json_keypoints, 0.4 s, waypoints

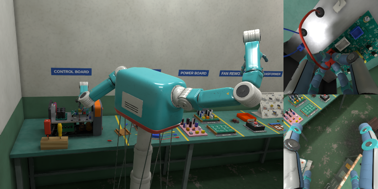R 329 -453 792, 67 9 -74, -31 -87 -38, 126, tips 0 -73 123, 72 0 123, 0 72 123, -72 0 123. L -75 688 208, 0 -3 -100, -91 41 -1, 12, tips 0 11 122, 10 0 122, 0 -14 122, -10 0 123. Base. Camera -954 -1001 1011, 63 70 -32, 76 -65 8
{"right": {"points": [249.0, -463.7, 880.8, 351.8, -389.5, 820.3, 307.0, -516.7, 764.3], "thumb": [0.0, -72.6, 123.2], "index": [72.4, 0.0, 123.3], "middle": [0.0, 72.4, 123.3], "ring": [-72.4, 0.0, 123.3]}, "left": {"points": [-75.7, 691.1, 328.1, -89.8, 694.5, 207.9, -60.6, 681.5, 208.3], "thumb": [0.0, 11.2, 121.9], "index": [9.7, 0.0, 122.0], "middle": [0.0, -14.2, 122.0], "ring": [-9.6, 0.0, 122.7]}, "base": [0.0, 0.0, 0.000]}

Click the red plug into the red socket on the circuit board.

{"right": {"points": [249.3, -463.6, 880.8, 352.1, -389.4, 820.3, 307.1, -516.6, 764.3], "middle": [0.0, 72.3, 123.3], "ring": [-72.3, 0.0, 123.3]}, "left": {"points": [-79.0, 686.4, 324.9, -85.7, 691.1, 204.8, -67.4, 683.1, 205.1], "thumb": [0.0, -5.7, 110.9], "index": [-14.2, 0.0, 104.4], "middle": [0.0, 10.8, 105.1], "ring": [17.9, 0.0, 103.4]}, "base": [0.1, 0.0, 0.000]}
